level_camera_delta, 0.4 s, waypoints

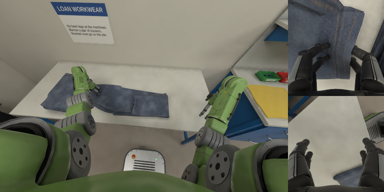R 445 611 316, 0 100 0, -58 0 -82, 126, tips 19 -74 146, 18 74 146, -18 75 146, -18 -74 146. L -446 714 523, 5 100 1, -100 5 9, 34, tips 19 28 147, 18 -22 146, -18 -23 146, -18 27 147. Base. Camera 731, 0 82 57, 100 0 0

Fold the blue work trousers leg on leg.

R500500501500500500500t500501500i500500500m500500500r500500500 L507506498499500500466t500469488i500538484m500538483r500459482 B500500500
